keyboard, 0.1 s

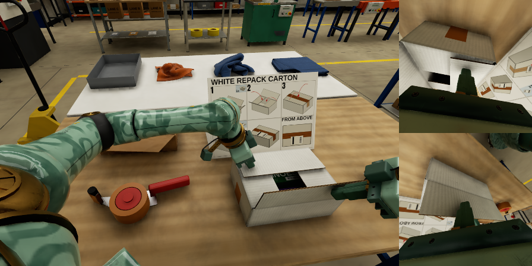R 316 394 243, -45 83 34, -61 0 -79, 0. L 149 448 378, 49 87 6, -13 0 99, 0. Base. Head 38 41. Camera 572, 0 66 75, 100 0 0

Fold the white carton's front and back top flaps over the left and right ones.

R> a1 f3 w13
